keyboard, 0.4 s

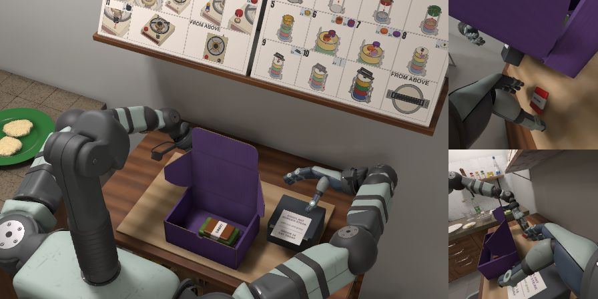R 168 1092 988, -80 49 -34, -39 1 92, 81, tips 13 -15 101, 18 94 102, 3 94 103, -11 94 100. L -51 1216 1175, 12 98 15, -89 4 45, 81, tips 13 8 104, 18 -86 105, 3 -87 105, -11 -87 102. Base. Camera 1286, 0 69 72, 100 1 0

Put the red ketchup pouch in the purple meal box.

L> d19 f19 w1 i1 j2
